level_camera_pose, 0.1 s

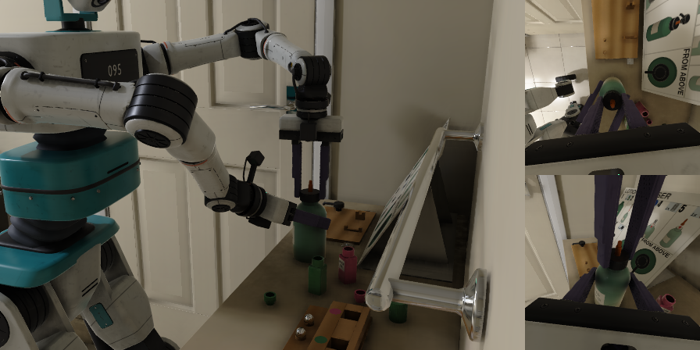R 103 410 1081, 72 42 56, 61 0 -79, 73. L 100 350 1079, 0 100 0, 96 0 -27, 43. Base. Camera 503, 0 28 96, 100 1 0
R526603520572542556561500421073 L525587520500600500596500473043 B500500500

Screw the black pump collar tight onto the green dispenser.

R526603520571542556561500421063 L525588520500600500575500434033
